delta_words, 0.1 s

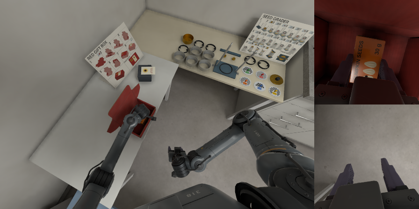R 114 815 5, 2 93 38, 100 0 -5, 61. L -130 812 218, -23 97 11, 46 0 89, 57. Base. Camera 877, 0 93 36, 100 0 0

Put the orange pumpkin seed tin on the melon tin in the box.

R right 0 L left 1 down 4 tipaway 0 open 15
